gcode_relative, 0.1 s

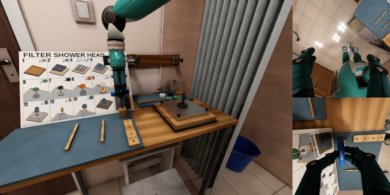R 490 -315 117, 1 1 -100, -84 54 0, 10, tips 0 -13 145, 12 14 146, -12 14 146. L 342 184 389, 0 0 -100, 0 -100 0, 126, tips 0 75 145, 12 -74 147, -12 -74 147. Base. Head -52 22. Camera 165 -73 250, 58 -73 -37, -78 -62 0

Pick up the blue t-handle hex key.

T1 G91 G1 X0.0 Y0.0 Z2.9 A0.0 B0.0 C0.0 S0.0
